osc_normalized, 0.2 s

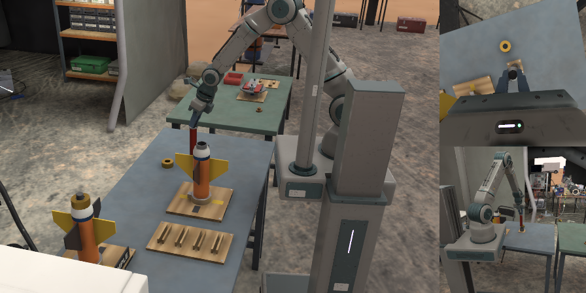R 274 532 967, 13 33 -93, 93 -37 0, 18. Base. Camera -1269 368 1685, 88 3 -47, 5 -100 3

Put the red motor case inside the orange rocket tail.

[-0.131, -0.027, 0.259, -0.001, 0.000, 0.077, 0.99, 0.000, 0.000, 0.000]
